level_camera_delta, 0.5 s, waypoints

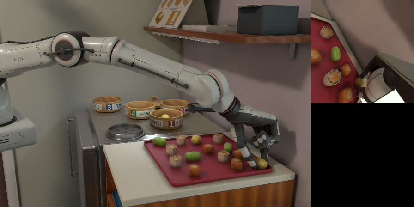R 312 407 878, 29 94 -17, 79 -14 60, 15, tips 21 42 176, 22 94 178, 9 62 104, -14 58 92, -30 56 84. Base. Camera 440, 0 26 97, 100 0 0

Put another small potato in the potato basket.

R500464501500500500485t500506499i500495499m500500491r500501492l501502493 B500500500
